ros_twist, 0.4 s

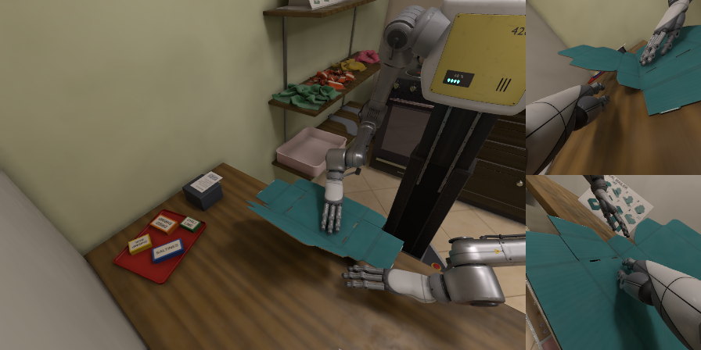R 421 -230 834, 17 8 -98, 89 41 19, 39, tips 30 104 100, 29 155 105, 5 164 112, -19 157 105. L 615 19 865, 10 -26 -96, -34 90 -28, 40, tips 30 -105 101, 29 -155 104, 5 -166 110, -19 -156 105. Base. Camera 1059 24 1599, -56 -54 -63, -65 75 -7

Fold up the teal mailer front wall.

right_twist: {linear: {x: -0.067, y: -0.034, z: 0.081}, angular: {x: -0.03, y: 0.04, z: 0.14}}
right_gripper: {position: 0.040}
right_thumb: {thumb_x: 0.004, thumb_y: 0.018, thumb_z: -0.015}
right_index: {index_x: 0.000, index_y: 0.000, index_z: 0.000}
right_middle: {middle_x: -0.002, middle_y: 0.005, middle_z: -0.004}
right_ring: {ring_x: 0.000, ring_y: 0.000, ring_z: 0.000}
left_twist: {linear: {x: -0.141, y: 0.074, z: 0.026}, angular: {x: 0.23, y: 0.09, z: -0.02}}
left_gripper: {position: 0.040}
left_thumb: {thumb_x: 0.000, thumb_y: 0.000, thumb_z: 0.000}
left_index: {index_x: 0.000, index_y: 0.000, index_z: 0.000}
left_middle: {middle_x: 0.000, middle_y: 0.000, middle_z: 0.000}
left_ring: {ring_x: 0.000, ring_y: 0.000, ring_z: 0.000}
cmd_vel: {linear: {x: 0.000, y: 0.000}, angular: {z: 0.000}}
